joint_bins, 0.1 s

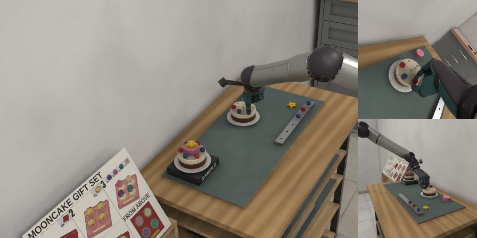R joints -40 66 -43 71 4 39 73, 689 89 72, 0 0 -100, 62 -79 0, 7, tips 15 31 124, 15 62 126, 7 44 67, -10 42 60, -22 41 55. Torso joints 698. Camera -394 1334 1191, 63 -52 -57, -68 -73 -8

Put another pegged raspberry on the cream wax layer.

128 127 128 127 128 129 127 33 128 126 128 128 129 128 128 128 128 128 128 128 128 128 128 128
